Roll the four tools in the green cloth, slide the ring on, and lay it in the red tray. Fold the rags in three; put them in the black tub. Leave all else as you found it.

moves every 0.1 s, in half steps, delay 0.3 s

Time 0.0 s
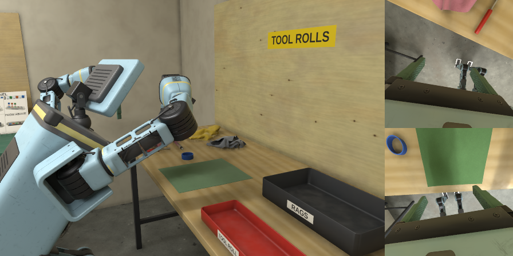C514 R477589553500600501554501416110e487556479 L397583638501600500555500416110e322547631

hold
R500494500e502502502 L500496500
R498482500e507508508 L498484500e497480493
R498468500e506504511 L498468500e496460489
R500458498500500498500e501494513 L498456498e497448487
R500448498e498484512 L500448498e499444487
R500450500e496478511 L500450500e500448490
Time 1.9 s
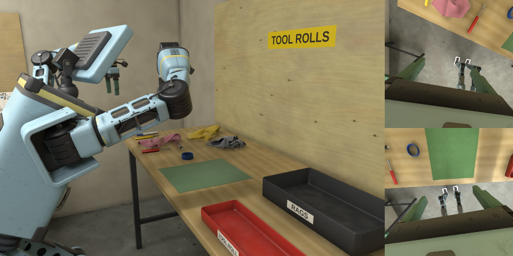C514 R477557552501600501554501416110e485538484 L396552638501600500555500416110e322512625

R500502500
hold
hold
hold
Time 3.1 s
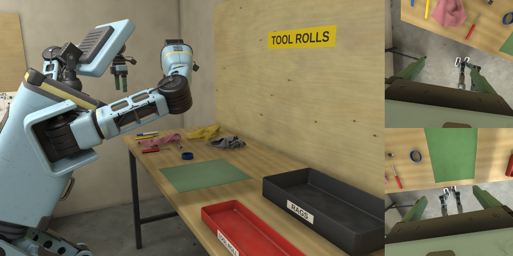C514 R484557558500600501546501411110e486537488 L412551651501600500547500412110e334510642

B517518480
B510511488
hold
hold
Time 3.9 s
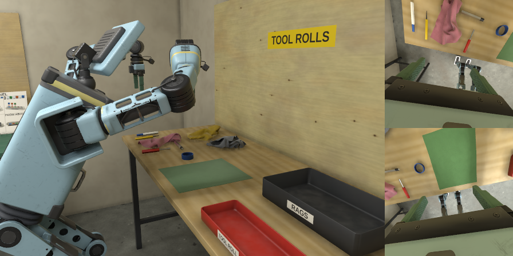C514 R490557562500600501540501408110e487537493 L425551660501600500540500409110e350509659

hold
hold
hold
R497502504502500502500
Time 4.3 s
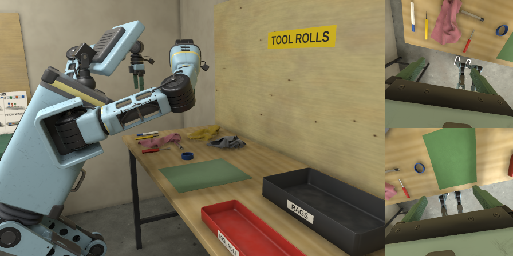C514 R491557562500600501540501408110e487537493 L425551660501600500540500409110e350510659

R492504507505500505500
R490504510509498508500e503506496
R485504513510498512500e502502492
R480506518513500515500e503504495
R477506522517500518500e504508489
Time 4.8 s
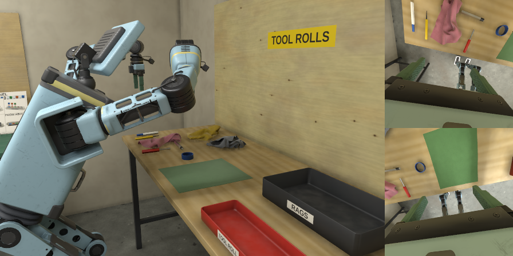C514 R489557563497600503540504408110e487538492 L425551660501600500540500409110e350510660

R472504525520500523500e506512491
R468500528521500525500e506514491
R463496531523502529500e506516491
R461490531526504534500e507516487
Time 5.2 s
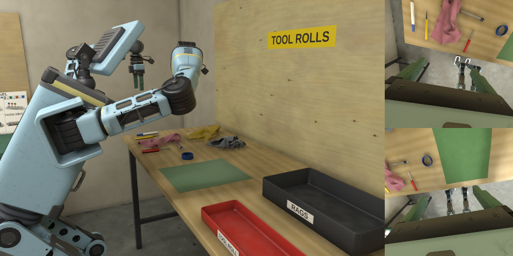C514 R485559568485598514539519410110e488540490 L425551660501600500540500409110e350509660

R461482533527504536500e506518481
R461474533529506539500e506518481
R460466535529510545500e506522479
R464456533529512549500e506522481
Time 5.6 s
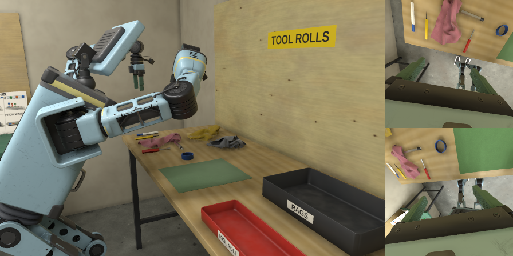C514 R477557574464588531530543415110e489543488 L425551660501600500540500409110e350510660

R469446532530514551500e506522481
R480436528529518555500e507528477
R493428525527520559500e505526475
R508424522526524563500e505526477
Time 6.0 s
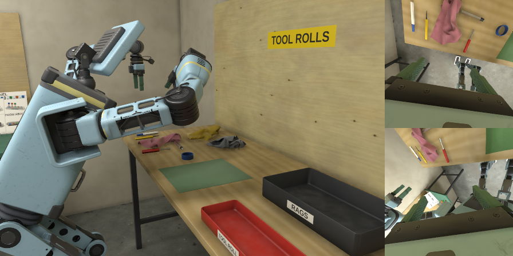C514 R469549582442563552505566425110e490547483 L425551660501600500540500409110e349509659

R523422519523526564500e503530474
R540422514521528568500e502530470
R559426510520530572500e502526472
R578436506516532573500e500528469
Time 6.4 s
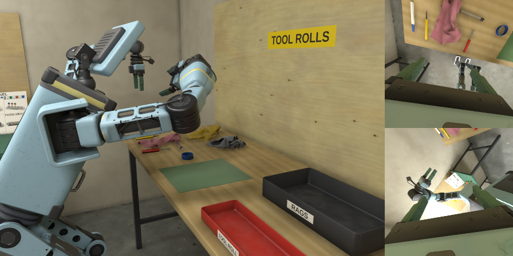C514 R470530587434516573456571445110e491553478 L425551660501600500540500409110e349509660

R596444500513534574500e500528471
R609464494508534577500e498530469
R622482491504536580500e498528471
R628502486500536580500e496528471
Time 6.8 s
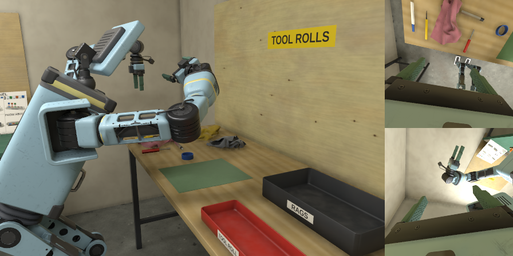C514 R483517589452480585419547465110e491559472 L425551660501600500540500409110e350510659

R633530479498536579500e494530468
R630552472494534578500
R623578470490532580500
R610594464486532579500e492524470
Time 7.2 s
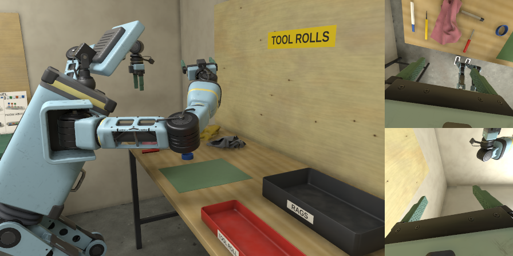C514 R510516586495461592401491491110e491564465 L425551660501600500540500409110e349509659

R599614457483532580500
R582626448481530580500e490518467
R572634437481528580500e489514465
R556638426479528579500e487510463
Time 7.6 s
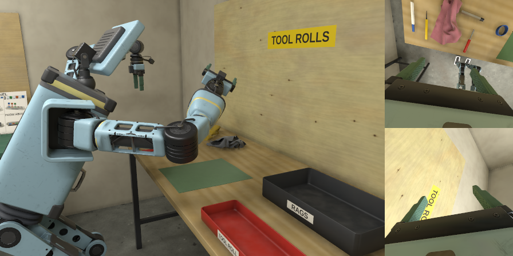C514 R538537577540483590429432519110e489570458 L425551660501600500540500409110e350509660

R540634414479528579500e484508458
R524630405481528580500e485506462
R508620402484528576500
R492612402483526574500
